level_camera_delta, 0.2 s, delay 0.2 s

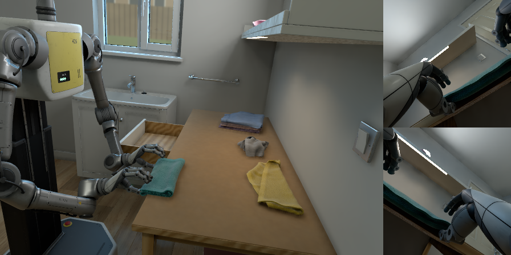R -131 547 861, 96 26 -13, 26 -96 -3, 47, tips 13 19 134, 25 83 135, 6 83 135, -11 83 131. L -104 547 1066, 96 26 -13, -25 97 3, 48, tips 13 -19 134, 25 -83 136, 6 -83 136, -11 -84 131. Base. Camera 1363, 3 33 94, 100 -8 0

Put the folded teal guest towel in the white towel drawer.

R501480500500500500499t500500500 L502479500500500500499t500500500m500500499r500500500 B500500500
